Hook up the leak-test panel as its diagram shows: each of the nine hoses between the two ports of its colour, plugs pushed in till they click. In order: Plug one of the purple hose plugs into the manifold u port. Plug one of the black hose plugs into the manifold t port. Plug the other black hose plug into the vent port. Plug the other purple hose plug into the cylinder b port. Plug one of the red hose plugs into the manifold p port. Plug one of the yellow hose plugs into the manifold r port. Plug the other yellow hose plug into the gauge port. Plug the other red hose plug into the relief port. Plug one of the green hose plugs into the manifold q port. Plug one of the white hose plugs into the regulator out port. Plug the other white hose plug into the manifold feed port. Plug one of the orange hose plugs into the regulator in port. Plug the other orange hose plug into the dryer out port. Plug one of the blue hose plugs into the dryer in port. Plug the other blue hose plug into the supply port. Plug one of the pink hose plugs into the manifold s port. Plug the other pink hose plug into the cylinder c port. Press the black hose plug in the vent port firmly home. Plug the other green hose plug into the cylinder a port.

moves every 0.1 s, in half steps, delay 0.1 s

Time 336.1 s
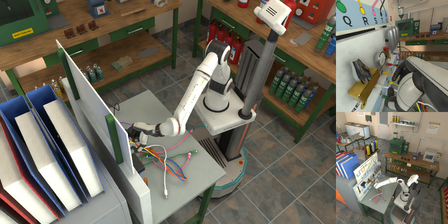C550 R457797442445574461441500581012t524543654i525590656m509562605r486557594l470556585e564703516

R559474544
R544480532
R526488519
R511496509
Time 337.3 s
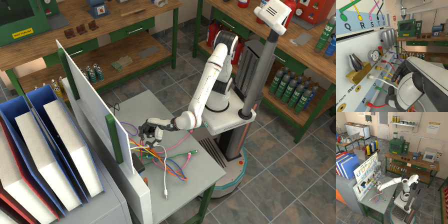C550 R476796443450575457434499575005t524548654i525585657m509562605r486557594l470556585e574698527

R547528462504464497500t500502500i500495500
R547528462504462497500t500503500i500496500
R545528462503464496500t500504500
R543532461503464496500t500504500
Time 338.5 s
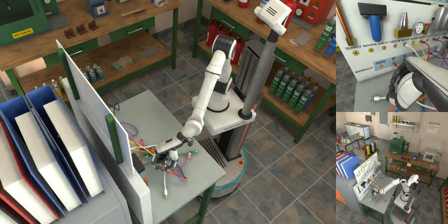C550 R500824419495583444400499507000t525554654i526579656m509562606r486557594l470556585e571699521

R508552483500484498500
R506560485500492500500
R502560484
R502556488
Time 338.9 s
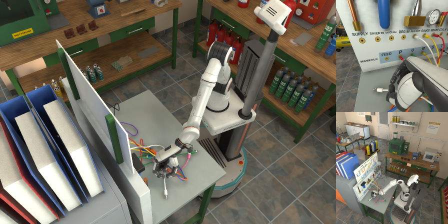C550 R503837415502583445400500497000t525554654i526579657m509562606r486557594l470556585e566703513

R499544490498500500500
R500524498
R500506502
hold
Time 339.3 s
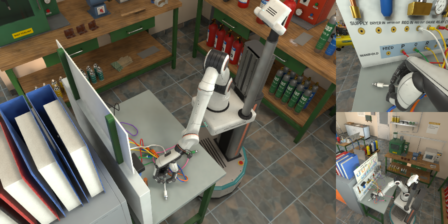C550 R503845413502583444400500497000t525554654i526579657m509562606r486557594l470556585e562708505

hold
hold
hold
Rt500497500i499503500
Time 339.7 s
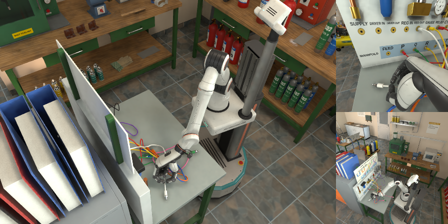C550 R503845413502583444400500497000t525554654i526579657m509562606r486557594l470556585e562708505

Rt500494500i499506500
hold
hold
hold
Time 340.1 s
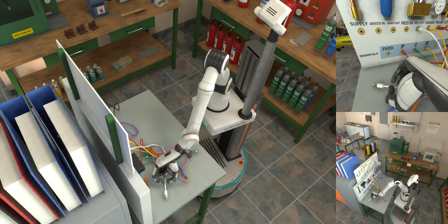C550 R503845413502583444400500497003t525549654i525584656m509562606r486557594l470556585e562708505

hold
R500500500
R498506488500494500500
R495514477500490500500
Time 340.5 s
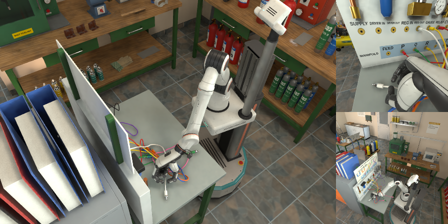C550 R502845412502583444400500496004t525548654i525585657m509562606r486557594l470556585e562708505

R493518473500490500500
R497518477498492500500
R498518486498494500500
R501518494
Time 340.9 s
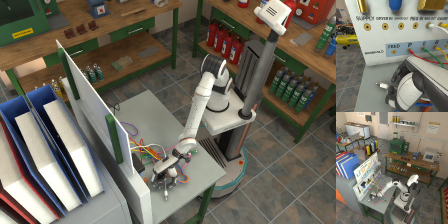C550 R502849406506583445401501489004t525548654i525585657m509562606r486557594l470556585e558712500

R501518496
R502518498
hold
hold
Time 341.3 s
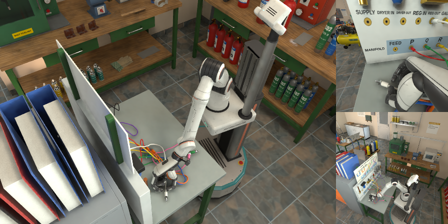C550 R502854405507583444401501489003t525549654i525585657m509562606r486557594l470556585e556715497

hold
hold
Rt500506500i501495500
hold
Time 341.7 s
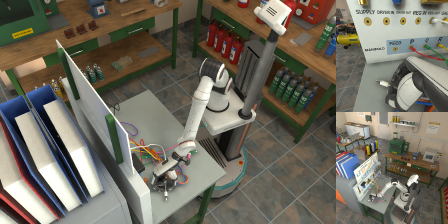C550 R502854405507583444401501489003t525549654i525585657m509562606r486557594l470556585e556715497

Ri501495500
Rt500503500i500495500
Ri500495500
Rt500503500i500495500
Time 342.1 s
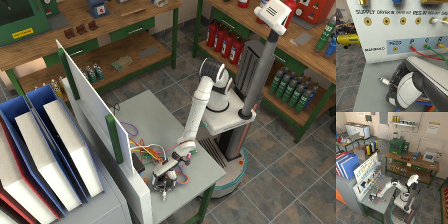C550 R502854405507583444401501489000t524554654i526578657m509562606r486557594l470556585e556715497

Rt500504500i501494499
Rt500499500i501494499
Rt501503498i501496497m500500499r500500499l500500499
Rt501510495i502490494m500500496r500500496l501500497
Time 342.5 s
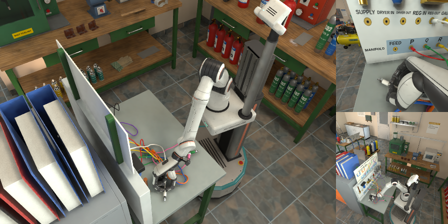C550 R502853405507583444401500489000t524553656i527575658m509561606r486557594l470556585e556715497

Rt502516492i503486491m500499495l501501496
Rt502516492i503485491m500500495r500500496l501501496
Rm500500495r500500496l501501496
Rm500500495r500500496
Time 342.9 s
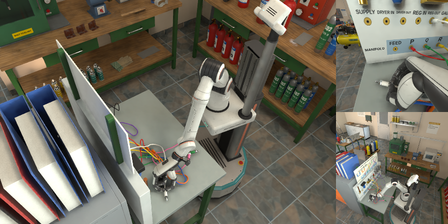C550 R502854405507583444401501489000t524555654i526574657m509561600r486557590l470557581e556715497

Rm500500496r500501496l500501497
Rm500500496r500501496l500501497
Rm500500496r500501496l500501497
Rm500500496r499501496l500501497
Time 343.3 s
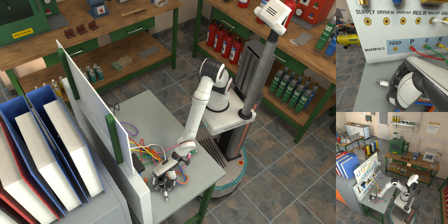C550 R502854405507583444401501489000t524555654i526574657m510561594r486558585l470558576e556715497

Rm500501497r499501496l500501497
R500492502m500501497l500501497
R500476502m500502498r500502498
R501466504
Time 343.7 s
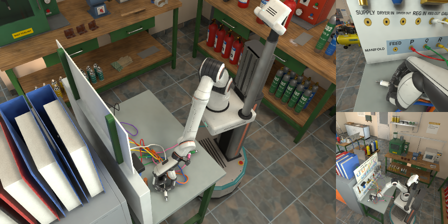C550 R501853405507583444401501489000t524555654i526574657m510562590r486559580l469559573e557715497

R501462504r500502499
R502474502
R500486500
hold
